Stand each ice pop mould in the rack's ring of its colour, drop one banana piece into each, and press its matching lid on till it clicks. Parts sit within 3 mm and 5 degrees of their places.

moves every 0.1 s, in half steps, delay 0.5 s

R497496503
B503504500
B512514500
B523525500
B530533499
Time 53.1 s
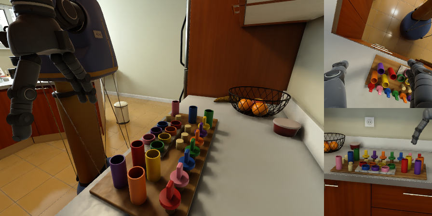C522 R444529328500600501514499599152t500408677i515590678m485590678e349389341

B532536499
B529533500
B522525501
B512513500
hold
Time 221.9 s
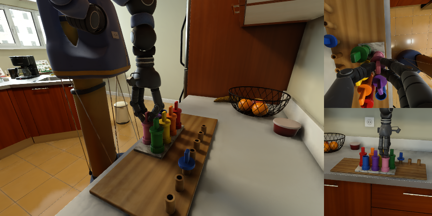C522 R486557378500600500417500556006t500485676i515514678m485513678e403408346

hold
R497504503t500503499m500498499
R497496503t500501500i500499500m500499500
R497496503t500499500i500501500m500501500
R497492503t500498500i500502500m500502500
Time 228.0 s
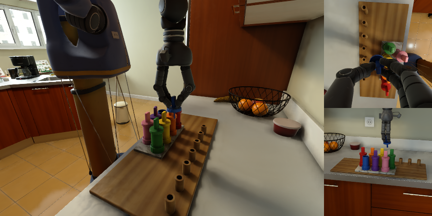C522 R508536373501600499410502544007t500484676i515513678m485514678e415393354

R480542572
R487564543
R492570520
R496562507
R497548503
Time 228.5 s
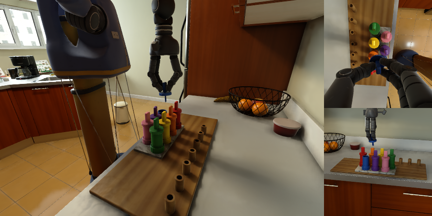C522 R500534399501600499410501544007t500484676i515513678m485514678e419388358

R496532502
R497514503
hold
hold
hold
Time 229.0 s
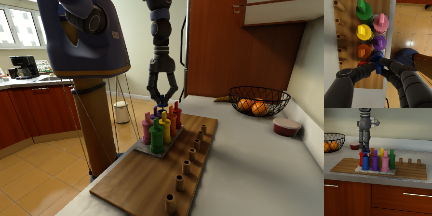C522 R499551405500600500410500544007t500484676i515513678m485514678e431395356

hold
hold
R499498501
R500498503
hold
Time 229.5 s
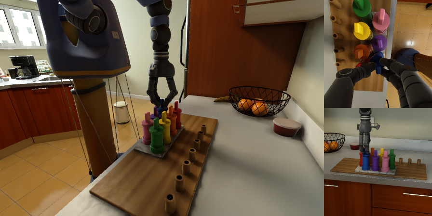C522 R499553405500600500410500544007t500484676i515513678m485514678e431397356

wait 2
R497498503500506500500
R495500506501518501500
R496502507501520501500
hold
R497502503
R497506503
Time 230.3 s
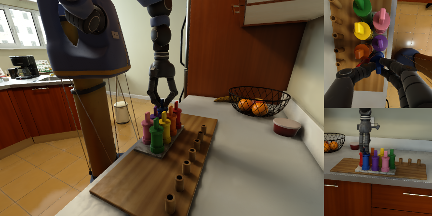C522 R499553405500600500410500544007t500484676i515513678m485514678e432397356

R497508503
R497508503
R497510503
R497514503
R499516501m500500501
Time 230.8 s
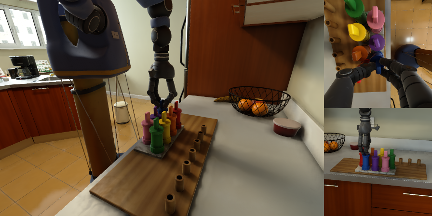C522 R498555405499600501415499553007t500484676i515513678m485513678e432398355

R499520501m500499501
R497522503
R499498501
hold
R497500503i500497499m500498500
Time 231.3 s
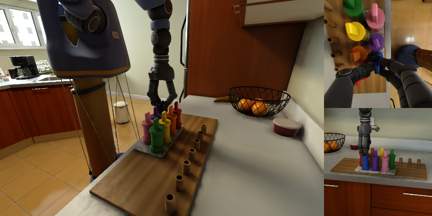C522 R498556405499600501415499553007t500482676i515512677m485511676e433399355

Rt500504499m500496499
hold
hold
Rt500503499
R499500501i500498499m500497499
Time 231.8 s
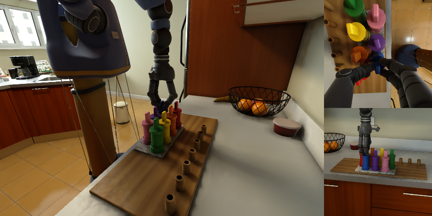C522 R499557405499600501415499553007t500483676i515513678m485513678e433399355

R499502501
R497504503
R497504503
R497506503i500497499
R497508503m500496498
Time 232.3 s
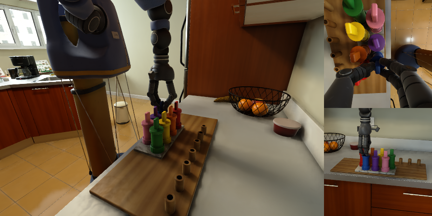C522 R498556405499600501415499553007t500483677i515512678m485512678e433399355

R496510502t500504499
R496512502
R496514502
Rt500504499m500498500
hold
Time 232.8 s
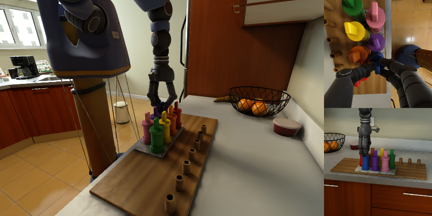C522 R498557405500600501415499553007t500483676i515512677m485512677e434400355

hold
R496504502t500502500i500498500m500499500
R496496502t500501500i500499500
R496494502t500499500i500501500m500501500
R496490504t500497500i500503500m500503500
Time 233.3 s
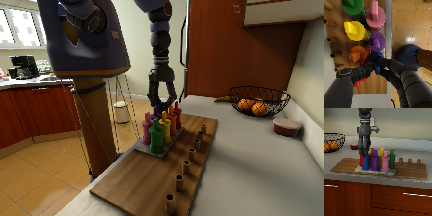C522 R499558405500600500415500553007t500484676i515513677m485512677e434400355

R496472504497500500500t500496500i500504500m500504500
R497452506t500494500i500508500m500508500
R497432506499500499500t500488500i500514500m500514500
R499422504i500513500m500513500
R497422503
R500428503
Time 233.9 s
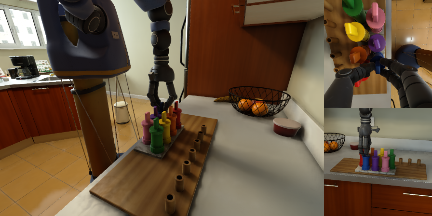C522 R498556405499600501415499553011t500481676i515515678m485515678e432398355

R500440503
R500452503
R497472503
R497490503
hold
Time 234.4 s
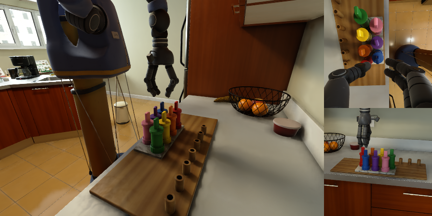C522 R498538405501600500415501553038t500469676i515530678m485529678e421389358

hold
hold
hold
R499496504
hold
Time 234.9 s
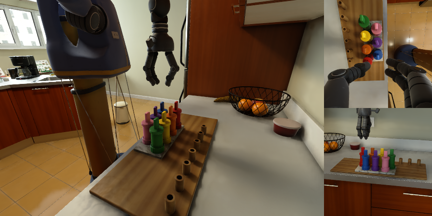C522 R498530405500600500415500553039t500468676i515530678m485530678e419385359

R499498504
R499498504
hold
hold
hold
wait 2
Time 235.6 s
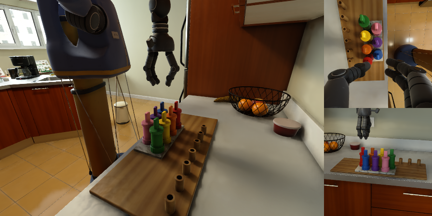C522 R498530406500600500415500553039t500468676i515530678m485530678e419385359

hold
hold
hold
hold
hold
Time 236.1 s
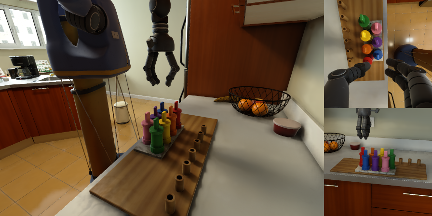C522 R498530406500600500415500553039t500468676i515530678m485530678e419385359

hold
hold
hold
hold
hold
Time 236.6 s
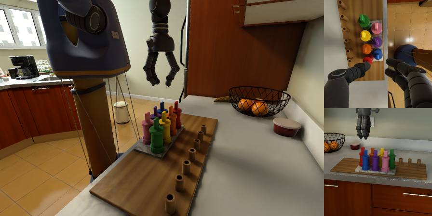C522 R498530406500600500415500553039t500468676i515530678m485530678e419385359

done
